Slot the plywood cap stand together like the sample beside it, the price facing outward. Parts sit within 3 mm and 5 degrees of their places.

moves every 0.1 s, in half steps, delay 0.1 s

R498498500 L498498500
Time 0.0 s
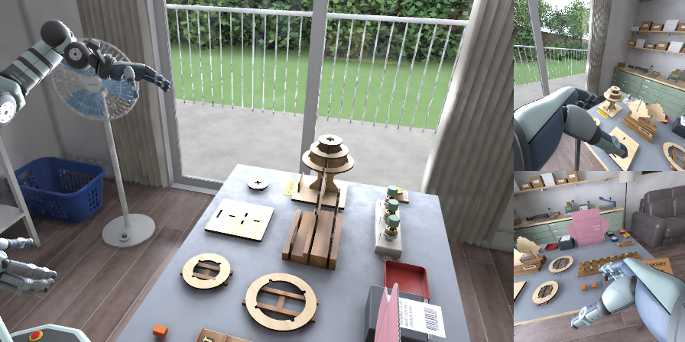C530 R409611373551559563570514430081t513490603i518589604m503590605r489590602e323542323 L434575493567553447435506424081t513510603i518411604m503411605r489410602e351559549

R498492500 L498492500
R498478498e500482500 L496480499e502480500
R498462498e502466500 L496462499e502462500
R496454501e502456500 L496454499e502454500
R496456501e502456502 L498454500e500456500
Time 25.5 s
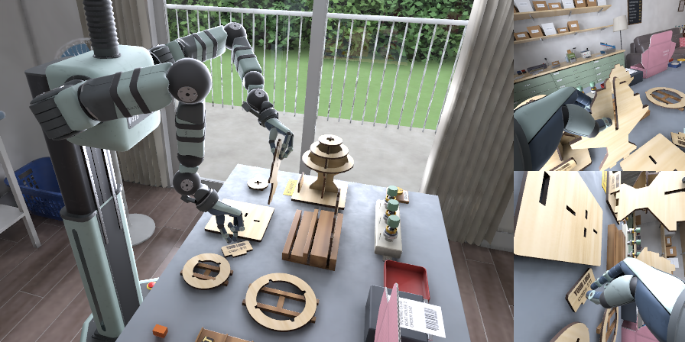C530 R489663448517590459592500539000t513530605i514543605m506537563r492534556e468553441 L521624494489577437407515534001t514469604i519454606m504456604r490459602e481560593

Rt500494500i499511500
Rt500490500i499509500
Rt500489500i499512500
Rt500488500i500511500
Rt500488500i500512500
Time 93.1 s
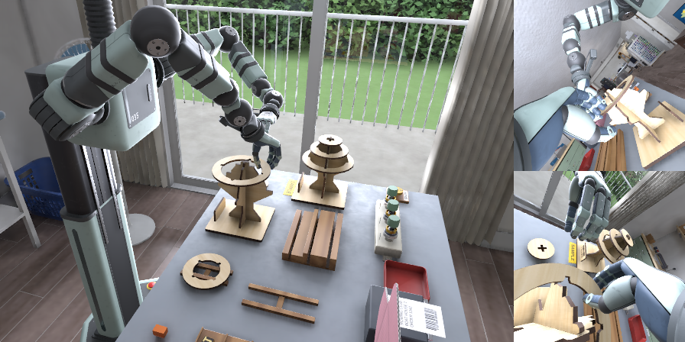C530 R510626486498600499584502554019t514521604i517554606m504552606r489548602e455529435 L506625513489577438516563576033t513483605i518438605m503438605r490437602e474565601

hold
hold
hold
R500508502498494500500
R503516504498488500500
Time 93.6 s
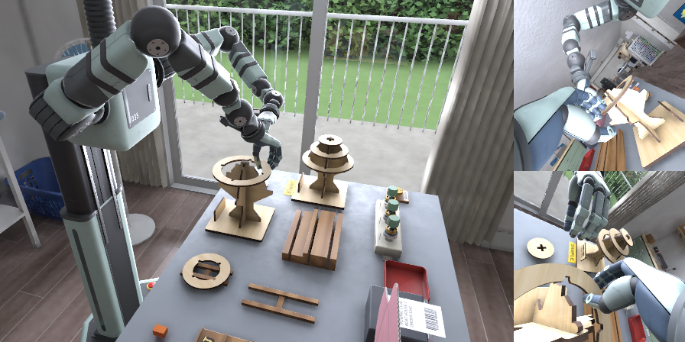C530 R510627486498600498583503555019t514521604i517554606m504552606r489548602e455529435 L506625513489577438516563576033t513483605i518438605m503438605r490437602e474565602

R503518504498488500500
R502516502500490500500
R500514502500494500500
R498512500
R496512499
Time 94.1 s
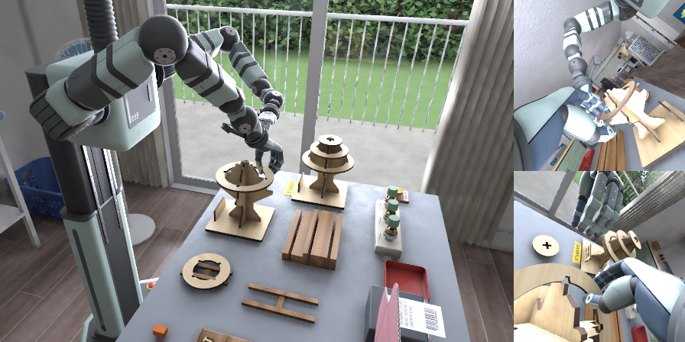C530 R511632487498600497579504561019t514521604i517554606m504552606r489548602e458533436 L506625513489577438516563576033t513483605i518438605m503438605r490437602e474565602

R496512499
R498506498
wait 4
R496500499
hold
hold
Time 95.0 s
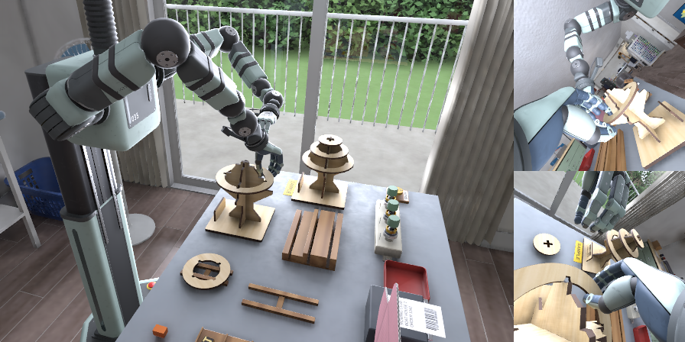C530 R511633487498600497579504561019t514521604i517554606m504552606r489548602e459534436 L506625513489577438516563576033t513483605i518438605m503438605r490437602e474565602

hold
R496502499t499511498i500495499m500496499r500498499
Rt501500500i500499500m500499500r500499500
Rt500499500i500501500m500501500r500501500
hold
Rt499500500i500501500m500501500r500501500
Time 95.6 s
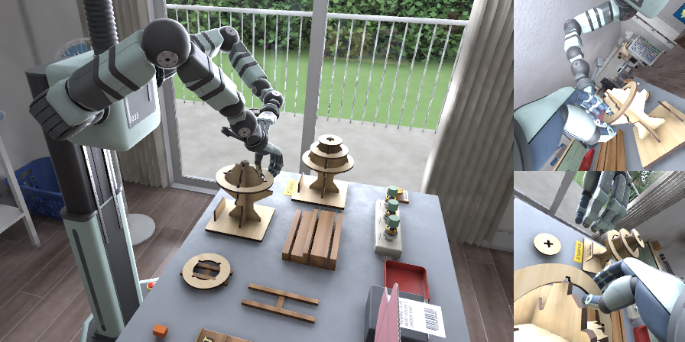C530 R511634487497600497579504561023t514519605i517555606m504553606r489549603e459534436 L506625513489577438516563576033t513483605i518438605m503438605r490437602e474565602

R498494498t500499500i500501500m500501500r500502500
R498468498t500496499i500505499m500506499r500505500
R498438498t499494499i500508499m500510499r500511500
R493418493502498498500t499496500i500506500m500508500r501511500
R487414484505494495500t499499500m500504500r501509500
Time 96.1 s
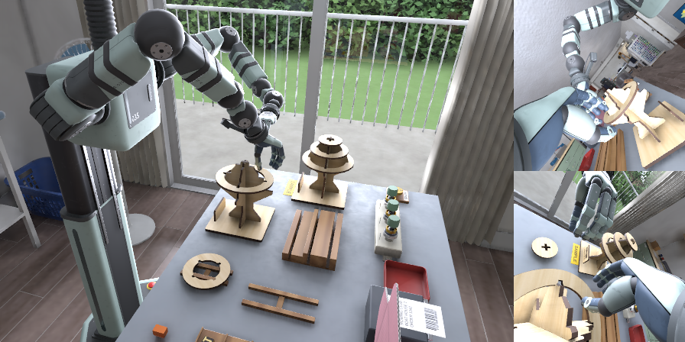C530 R511623486498600498579503562035t514514604i517562605m503562605r489558603e454527435 L506625513489577438516563576033t513483605i518438605m503438605r490437602e474565602

R474440464514488491500t499502500
R460470445522480485500e464502395
R454492434525478483500e465524381
R453500432525478483500e462536383 L496500493
R452500436525476483500 L492508483
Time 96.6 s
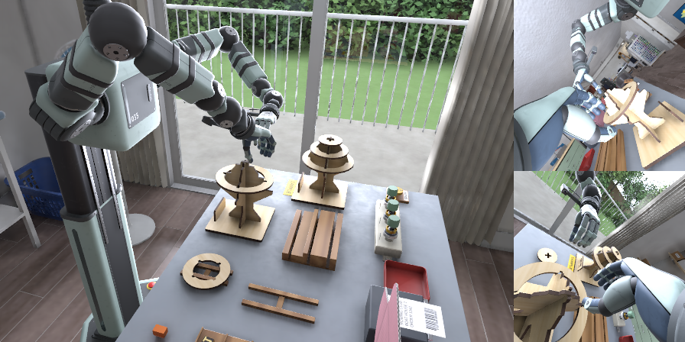C530 R502614473510598516567481572034t513516604i517563606m503563605r490563603e442527409 L506625513489578438515563576033t513483605i518438605m503438605r490437602e474565601

R451500439525476483500 L486514470502500500500e518512486
R453502440525476483500 L484518462e522510479
R455504438525476483500 L484520460502500500500e523506475
R460516443523478483500 L484518460502500500500
R468530453523478483500 L486516464502500498500
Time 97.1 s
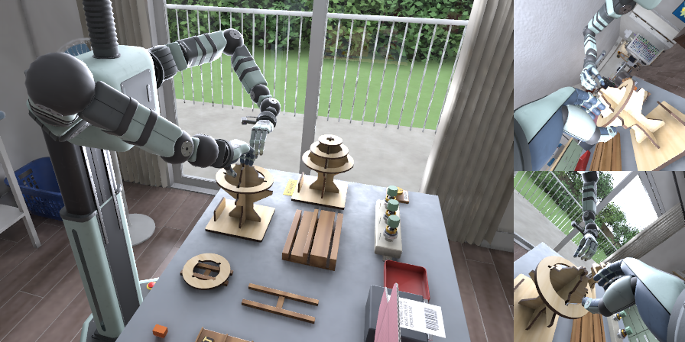C530 R491616458520589541545454577034t513516604i517563606m503563605r490563603e428542385 L503630503489579439516562577033t513483605i518438605m503438605r490437602e480567596

R478548470522480485500 L492510479
R489558486516484489500
R496558499513488491500
R498552502511490492500
R498530500507494494500
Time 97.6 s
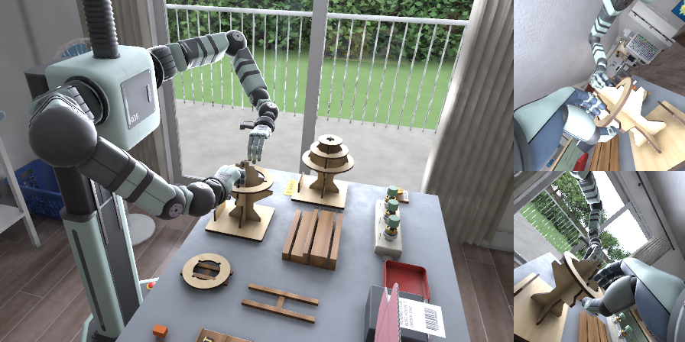C530 R488630454522579557528439574034t513516604i517563606m503563605r490563603e431560381 L502631501490579439516562577033t513483605i518438605m503438605r490437602e481567594

R498508500
hold
hold
hold
hold
hold
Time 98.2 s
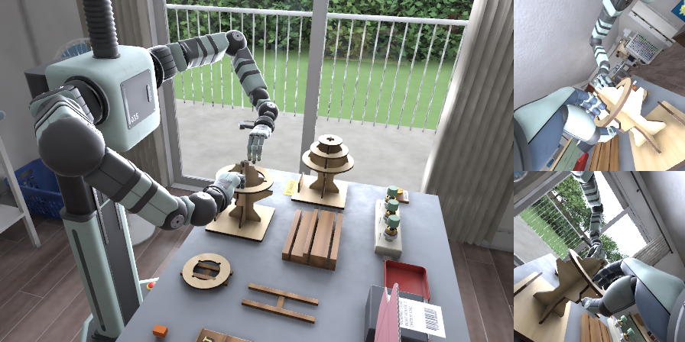C530 R488631454522578558527438574034t513516604i517563606m503563605r490563603e432561381 L502631501490579439516562577033t513483605i518438605m503438605r490437602e481567594

R498498502 L498500500
hold
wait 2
R498506498 L498508502502500500500
R498514498 L498516502
R498520498 L498520500
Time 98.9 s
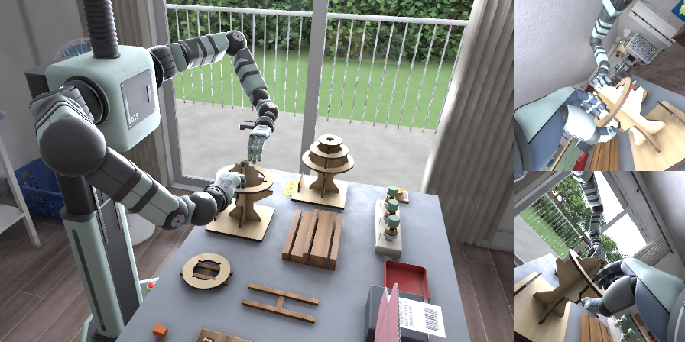C530 R488632454523578558527438574034t513516604i517563606m503563605r490563603e433562381 L502633501490579440516561578033t513483605i518438605m503438605r490437602e482568594

R498518500500502500500 L498518500
R498518500 L498516500
R498520500 L498518502
R498520500i500500499 L498520500
R498520500 L500520500
